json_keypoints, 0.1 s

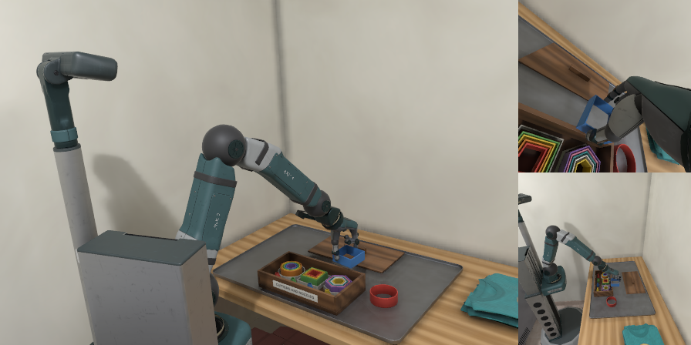R 541 -235 105, 8 -2 -100, 87 -49 8, 43, tips 15 7 124, 15 86 125, 7 43 67. Camera -779 -575 780, 87 40 -29, 39 -92 -8
{"arm": {"points": [530.6, -233.0, 224.5, 513.1, -219.9, 102.3, 568.0, -250.9, 107.6], "thumb": [15.1, 6.7, 124.2], "index": [14.7, 86.5, 125.1], "middle": [6.6, 43.4, 67.0]}}

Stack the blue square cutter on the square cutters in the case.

{"arm": {"points": [504.0, -184.5, 225.4, 492.5, -174.7, 103.9, 536.0, -195.9, 107.8], "thumb": [15.3, 12.1, 124.2], "index": [15.0, 81.4, 125.2], "middle": [6.6, 43.5, 66.9]}}
